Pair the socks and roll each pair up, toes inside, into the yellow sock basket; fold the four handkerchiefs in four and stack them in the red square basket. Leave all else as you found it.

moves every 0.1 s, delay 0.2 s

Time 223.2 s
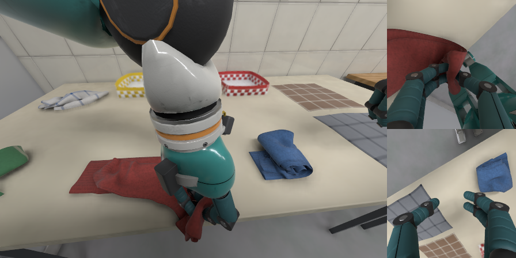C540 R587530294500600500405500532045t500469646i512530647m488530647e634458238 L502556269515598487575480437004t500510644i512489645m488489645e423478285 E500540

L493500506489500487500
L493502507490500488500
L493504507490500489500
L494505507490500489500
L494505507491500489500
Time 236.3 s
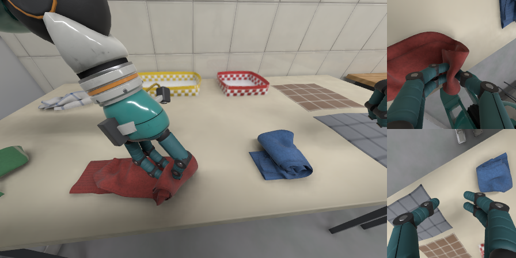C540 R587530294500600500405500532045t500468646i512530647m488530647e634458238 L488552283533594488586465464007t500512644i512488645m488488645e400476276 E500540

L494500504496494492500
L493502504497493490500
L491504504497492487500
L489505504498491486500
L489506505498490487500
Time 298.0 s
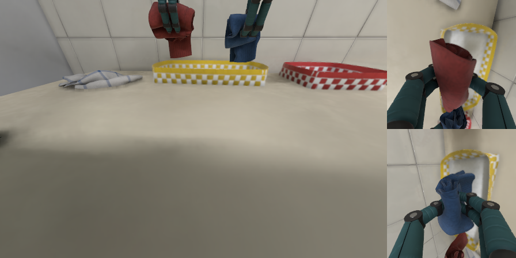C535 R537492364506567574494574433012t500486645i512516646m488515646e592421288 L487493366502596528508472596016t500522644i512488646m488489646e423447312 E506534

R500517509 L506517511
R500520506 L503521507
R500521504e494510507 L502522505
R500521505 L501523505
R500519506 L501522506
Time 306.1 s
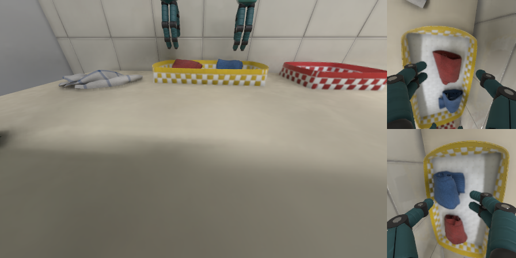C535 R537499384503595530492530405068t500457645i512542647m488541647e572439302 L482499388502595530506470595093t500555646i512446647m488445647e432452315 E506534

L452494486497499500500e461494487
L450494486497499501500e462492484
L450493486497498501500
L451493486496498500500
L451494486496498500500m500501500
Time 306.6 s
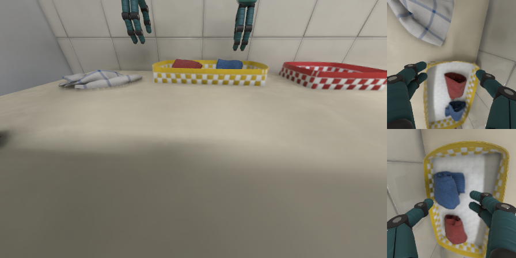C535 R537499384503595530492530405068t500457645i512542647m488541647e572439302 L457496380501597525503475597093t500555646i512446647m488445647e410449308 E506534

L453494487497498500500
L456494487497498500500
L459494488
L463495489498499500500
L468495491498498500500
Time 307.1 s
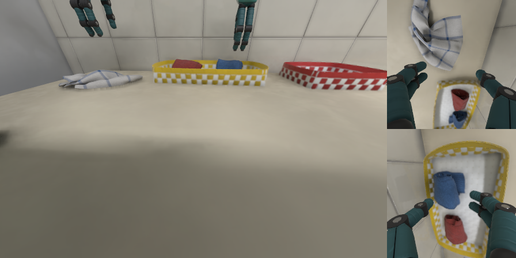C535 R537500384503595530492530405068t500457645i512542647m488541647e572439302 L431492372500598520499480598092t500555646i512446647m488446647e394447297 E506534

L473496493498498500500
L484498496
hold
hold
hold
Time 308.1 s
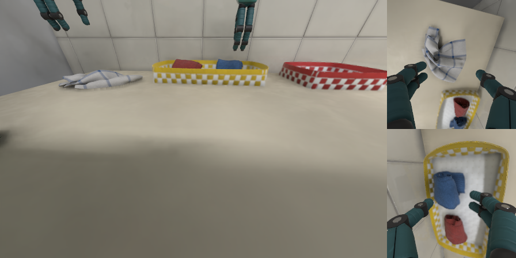C535 R537499384503595530492530405068t500457645i512542647m488541647e572439302 L416490368500599517496483598092t500555646i512446647m488446647e387446291 E506534

L498512506498488499500t500497500
L498513507498486499500i500505500m500505500
L497514508498485499500t500498500i500505500m500505500
L497515508498485498500t500494500i500505500m500505500
L497515508498484498500t500497500i500505500m500505500
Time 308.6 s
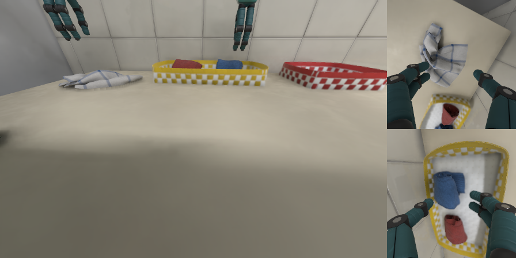C535 R537500384503595530492530405068t500457645i512542647m488541647e572439302 L415497370498599513474487596081t500550646i512452647m488452647e390449294 E506534

L497516508497484499500t500494500i500505500m500505500
L497516509497484499500t500493500i500505500m500505500
L497515509498483499500t500494500i500505500m500505500
L497515508498484499500t500496500i500505500m500505500
L497515508498485499500t500495500i500505500m500505500
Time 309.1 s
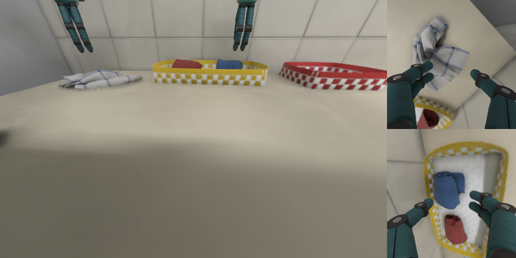C535 R537500384503595530492530405068t500457645i512542647m488541647e572439302 L413505375498600507447493585068t500543646i512459647m488459647e395453299 E506534

L498515508498485498500t500495500i500505500m500505500
L498514507498486498500t500495500i500505500m500505500
L497512506498487499500t500495500i500505500m500505500
L497511506498488500500t500498500i500502500m500502500
L498510506498490500500t500494499i500504499m500504499
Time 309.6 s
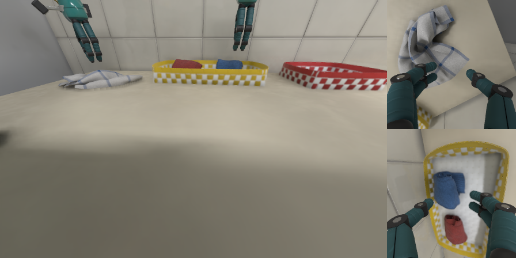C535 R537500384503595530492530405068t500457645i512542647m488541647e572439301 L411513379500600503425498566053t500536646i512466647m488466647e401457304 E506534

L499508505499491499500t500499500i500501500m500501500
Lt500496499i500503499m500503499
Lt500498500i500503500m500503500
L500500500t500497500i500502500m500502500
Lt500499500
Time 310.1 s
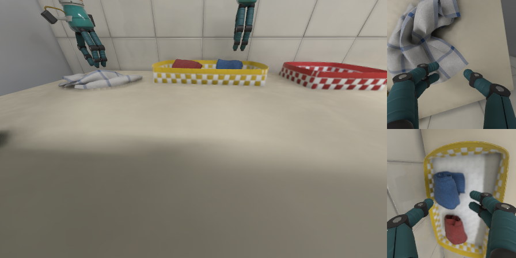C535 R537500384503595530492530405068t500457645i512542647m488541647e572439301 L410517381501600500415501552045t500531645i512469646m488470646e407460307 E506534

L500502500t500497500i500502500m500502500
L499508501t500500501i500501500m500501500
L499515501
L500519501t500501500
L500518502
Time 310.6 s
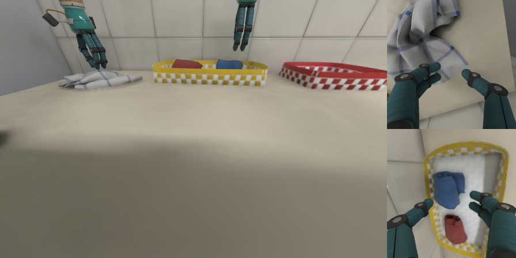C535 R537500384503595530492530405068t500457645i512542647m488541647e572439302 L410520381501600500415500553039t500528646i512472646m488472646e407460307 E506534

L500511501
hold
hold
hold
L500501500
L500502500
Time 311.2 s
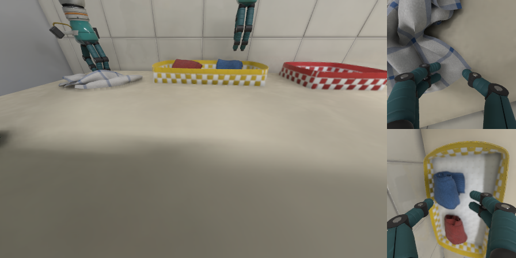C535 R537500384503595530492530405068t500457645i512542647m488541647e572439302 L410526382500600500415500553040t500529645i512472646m488472646e408464307 E506534

L500504500
L500505500
L500505500
L500505500
L500505500
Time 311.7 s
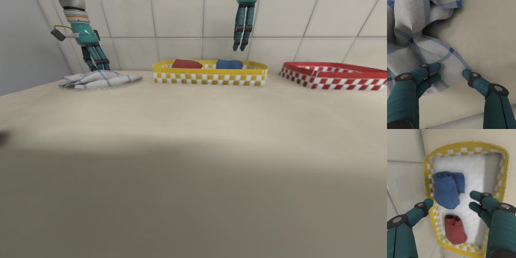C535 R537500384503595530492530405068t500457645i512542647m488541647e572439302 L410527382500600500415500553040t500529645i512472646m488472646e408464307 E506534

L500500500
hold
hold
hold
hold
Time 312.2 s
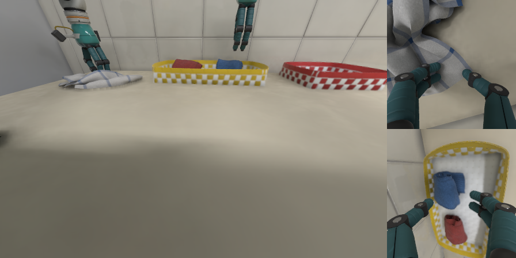C535 R538500384503595530492530405068t500457645i512542647m488541647e572439301 L410528382500600500415500553040t500529645i512472646m488473646e408465307 E506534

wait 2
L500501500
L500502500i500499501
hold
L500503500t500498500i500501500m500501500
Lt500491498i500506499m500507499
Lt500484495i500512497m500512497
Lt500483495i500513497m500513497
Lt500485495i500512497m500512497
Lt500493499i500507499m500507499
L500501501t500500502i500502501m500502501
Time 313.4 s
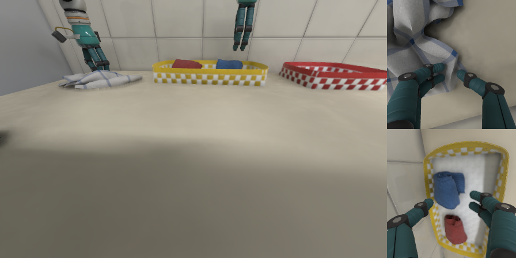C535 R537500384503595530492530405068t500457645i512542647m488541647e572439302 L410528382501600500415501553016t500515642i512482644m488482644e408465308 E506534

L500502501t500504503i500499502m500499502
L500502500t500505503i500498502m500497502
Li500497502m500497502
Lt500504502i500497502
Lt500506502i500495502m500495502
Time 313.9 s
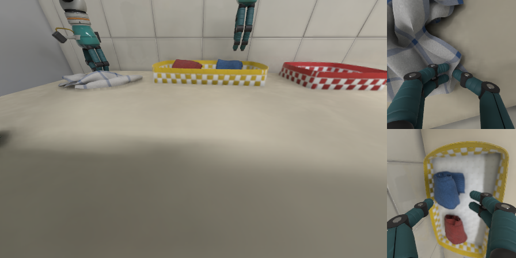C535 R537499384503595530492530405068t500457645i512542647m488541647e572439302 L410528382501600500415500553007t500511642i512488644m488488644e408465308 E506534

Lt500509502i500492502m500492502
Lt500510502i500491502m500491502
Lt500509502i500492502m500492502
L499503500t500508502i500493502m500493502
Lt500502501i500498501m500499501
Lt500493499i500504499m500505499
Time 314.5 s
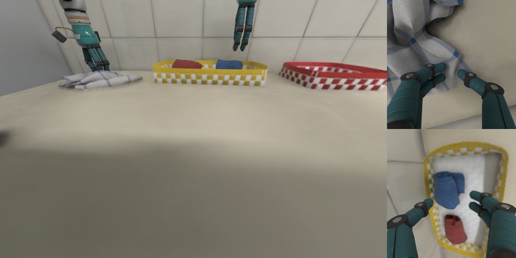C535 R537500384503595530492530405068t500457645i512542647m488541647e572439302 L410528382501600500415500553022t500520644i512481645m488481646e408465308 E506534

Lt500485495i500511497m500512497
L500503500t500480492i500515495m500515495
Lt500483492i500514495m500514495
Lt500491497i500508498m500508498
L500501500t500499501i500503500m500503500
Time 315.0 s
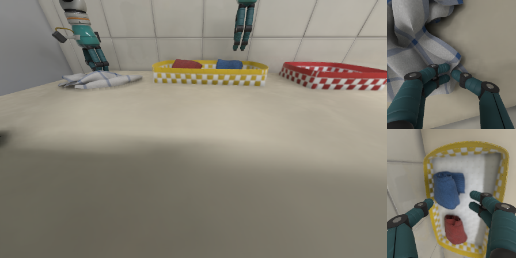C535 R537500384503595530492530405068t500457645i512542647m488541647e572439302 L410529382501600500415500553000t500506639i512491642m488492643e408465308 E506534

L500502500t500503503i500500502m500500501
Lt500504504i500498502m500498502
Lt500505503
L500503500i500497502m500497502
Lt500505502i500496502m500496502
Lt500506503i500495503m500494503
Li500494503m500493503
Lt500504502i500496502m500496502
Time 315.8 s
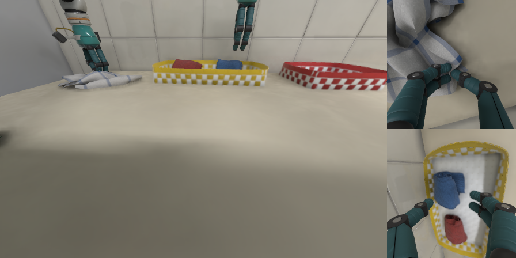C535 R537499384503595530492530405068t500457645i512542647m488541647e572439302 L410528382501600500415500553000t500509643i512492644m488493644e408465308 E506534

L499504500t500494498i500504499m500505499
L499503500t500486493i500510496m500511495
Lt500483491i500513494m500513494
Lt500485492i500512495m500512495
hold
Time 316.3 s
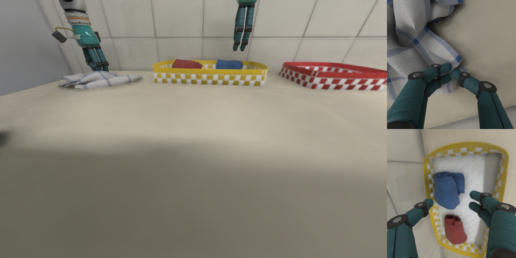C535 R537500384503595530492530405068t500457645i512542647m488541647e572439302 L410528382501600500415500553000t500507642i512494644m488494644e408465308 E506534

L500502500
L500503500t500485492m500512495
hold
hold
L499503500
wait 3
R505497494501502502500 L500493497501500500500
R510495488502505504500 L501484494502500499500
R512493485502506505500 L503476492503499498500i500512495m500512494
R511493484501506505500 L504475492503499498500
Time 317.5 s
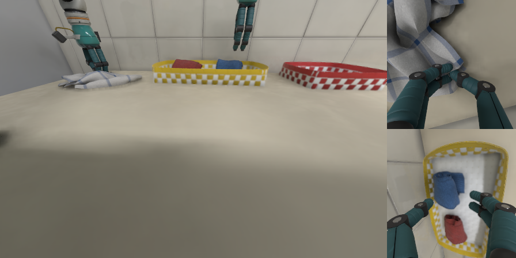C535 R538499383502595530491530405068t500457645i512542647m488541647e574438301 L410528382501600501415500553000t500505642i512494644m488495644e407464307 E506534

R512493485502506505500 L504475492503500498500
R512494486502505505500 L505475490503500497500m500513494
R512493485502505505500 L507472487505500496500
R511493485501506505500t500501500 L508470486507501495500
R510495485501506505500e519491486 L508470484508501494500
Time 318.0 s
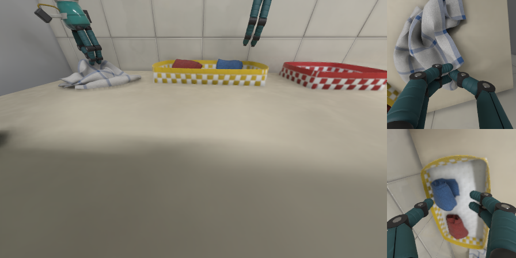C535 R545496375497594534478532408068t500457645i512542647m488541647e589432295 L412515377504600507415500552000t500506642i512495644m488495644e396458300 E506534

R510496485501506505500 L510470483509501493500
R509496485499507506500 L510469482509501493500
R509498486496508507500 L511468482508501493500
R507499486494508508500 L511468482508501494500
R507500486493509509500t500501500i500499500m500499500 L512469482509501494500
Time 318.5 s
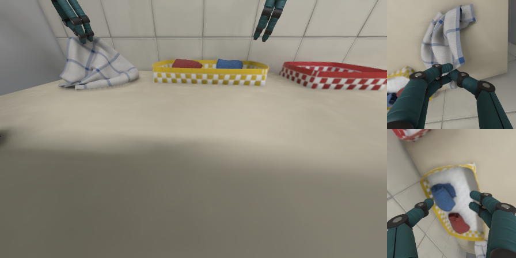C535 R550493367492593536464531412067t500458645i512542647m488541647e600428288 L418498369514596523415500553000t500506642i512495644m488495644e383451287 E506534

R506500485494509509500 L513470482509501494500i500512494
R506501485494509508500 L515471482508501493500
R506501486494509508500 L519472483508502493500
R506501486494509508500t500501500 L521473483507503494500
R506500485494508508500e513501489 L524474484507503494500
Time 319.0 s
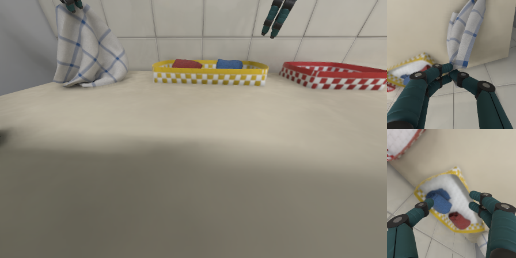C535 R554492359482594528446514417066t500458645i512541647m488541647e607429283 L425481360524589538416500555000t500506642i512495644m488495644e376445275 E506534

R506500485494508508500e512500489 L525475484507502494500
R506500486494509509500e512501489 L527476484507502494500
R506501486494509509500t500501500 L527476484507503494500
R507501485494509508500t500500501i500499500m500499500 L527477485507503494500
R506501485494509508500 L527478485507502494500
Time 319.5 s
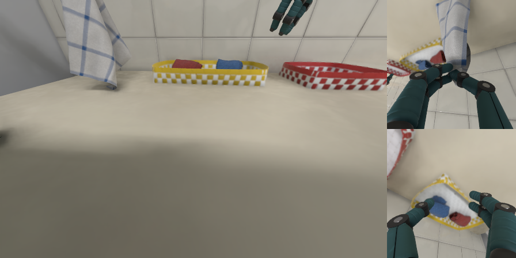C535 R556493351472594521433496426065t500459645i512541647m488541647e614430277 L439467352535580549419500558000t500506642i512495644m488495644e373441268 E506534

R506501485494509508500 L528480486508502494500
R506501486495508508500t500501500 L529482487507503495500
R506500485495508509500t500504499i500497500m500497500 L531486488505503496500
R506501485494509509500t500500499i500500499m500499500 L532489490e509498517
R507501485494509508500i500499500 L533492492501502499500e513497522
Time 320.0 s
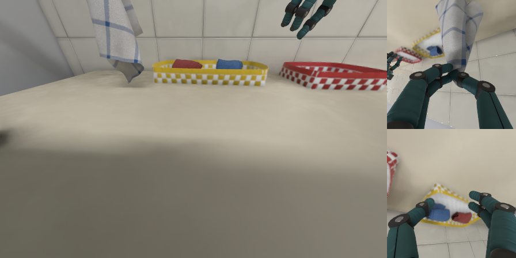C535 R560493343461591517424478439064t500459646i512540647m488540647e621432270 L454456344545569557421500562000t500505642i512495644m488495644e373440267 E506534

R506501485494509508500 L534493493501502499500
R506501485494509509500 L534495493501502499500
R506500485494508509500t500501500 L534496493501502499500
R506501485494508508500e509501483 L534496493t500484492
R506501485494509508500 L534496493501502499500
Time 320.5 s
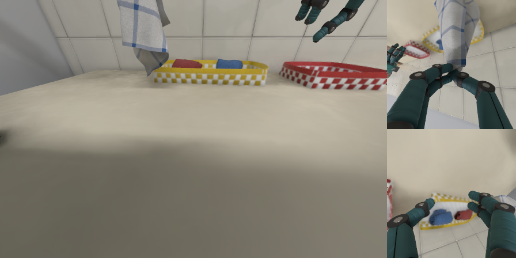C535 R563493335449585514420460456063t500459645i512539647m488539647e628435262 L472451340549566558424500565000t500505642i512495644m488495644e380439278 E506534

R506500485494509508500 L534496493
R506501485494508508500t500501500i500499500m500499500 L533497493501502499500t500484491i500513494m500513494
R506501485495509509500 L534496493
R506501485495509509500 L534496494501501499500
R506501485494508508500 L534495493502502499500
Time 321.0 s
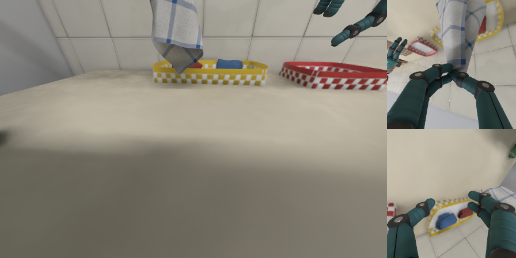C535 R566493327439578514421444474062t500460645i512539647m488539647e633437252 L490449337552564557426501567000t500505643i512494645m488495645e392438292 E506534

R506501486494508507500 L531496494e524492514
R503500491496505505500 L520498496
R501500497
R500501500500500500500
L499500500500501499500
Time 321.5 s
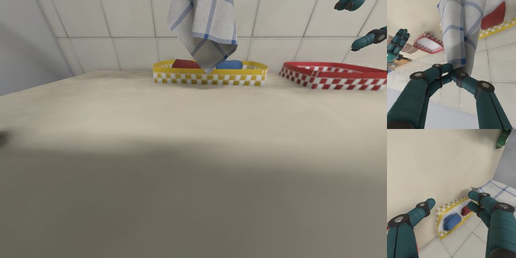C535 R569494320431571517428432491061t500461645i512538647m488538647e637439243 L507447334554562557427500569000t500505643i512494645m488495645e405434301 E506534

L500500500
L500500500500500500500
hold
hold
E499498
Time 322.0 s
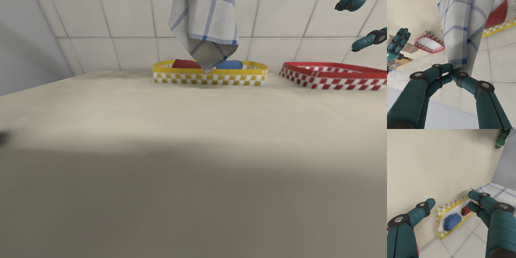C535 R569494320431571517428432491061t500461645i512538647m488538647e637439243 L507447334554562557428500569000t500505643i512494645m488495645e405435301 E506534

E493484
E482457
E472431
E467419
E472430
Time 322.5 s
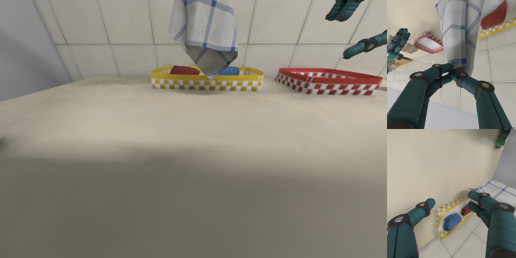C533 R567495321431571516428432490061t500461645i512538647m488538647e636440245 L505447334553562558426500568000t500505643i512494645m488495645e404435299 E505531

hold
hold
hold
hold
hold
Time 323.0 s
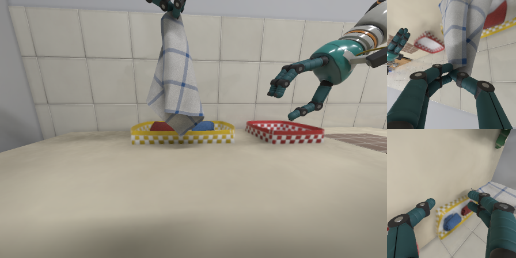C513 R553497327430571507429432482061t500461645i512538647m488538647e630442259 L489450332546562563419500559000t500505643i512494645m488495645e393438286 E497512

hold
hold
hold
hold
hold
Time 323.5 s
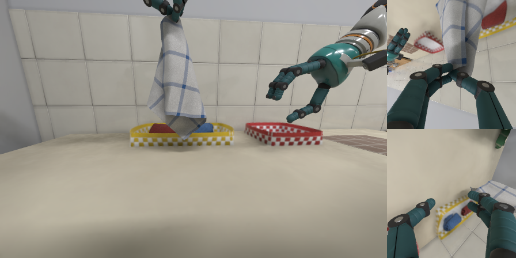C512 R552497327430571507429432481061t500461645i512538647m488538647e630443260 L489450332546562564419500558000t500505643i512494645m488495645e392438286 E497512

hold
hold
hold
hold
hold
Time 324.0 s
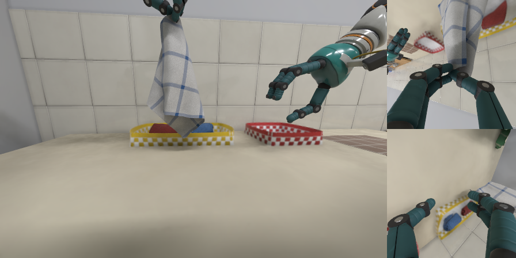C512 R552497327430571507429432481061t500461645i512538647m488538647e630443260 L489450332546562564419500558000t500505643i512494645m488495645e392438286 E497512

hold
hold
hold
hold
hold
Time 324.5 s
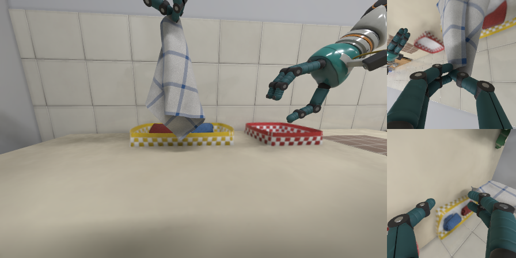C512 R552497327430571507429432481061t500461645i512538647m488538647e630443260 L489450332546562564419500558000t500505643i512494645m488495645e392438286 E497512

hold
hold
hold
hold
hold
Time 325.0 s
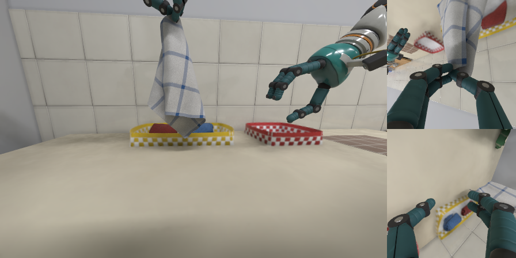C512 R552497327430571507429432481061t500461645i512538647m488538647e630443260 L489450332546562564419500558000t500505643i512494645m488495645e392438286 E497512

hold
hold
hold
hold
hold
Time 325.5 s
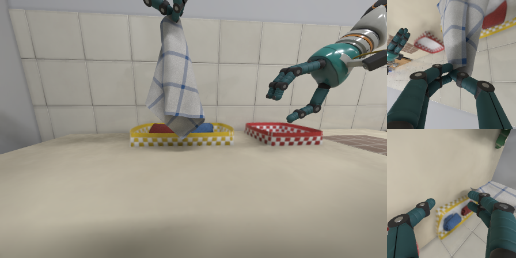C512 R552497327430571507429432481061t500461645i512538647m488538647e630443260 L489450332546562564419500558000t500505643i512494645m488495645e392438286 E497512

hold
hold
hold
hold
hold
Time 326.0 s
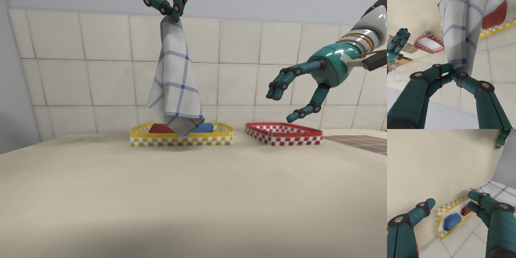C512 R552497327430571507429432481061t500461645i512538647m488538647e630443260 L489450332546562564419500558000t500505643i512494645m488495645e392438286 E497512

hold
hold
hold
R497500502504497501500
R494500504508494502500
R492501506511492503500t500504500i500497500m500497500
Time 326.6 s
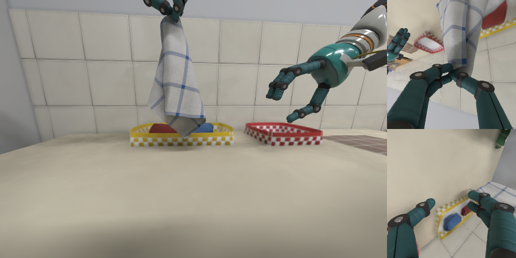C512 R552497327430571507429432481061t500461645i512538647m488538647e630443260 L489450332546562564419500558000t500505643i512494645m488495645e392438286 E497512

R491501506512491503500t500501500i500499500m500499500
R492501506511492503500t500505500i500496500m500496500
R494501505509494503500t500500501i500499500m500499500
R495501504508494503500t500499500
R495500504508494502500t500498500m500501500
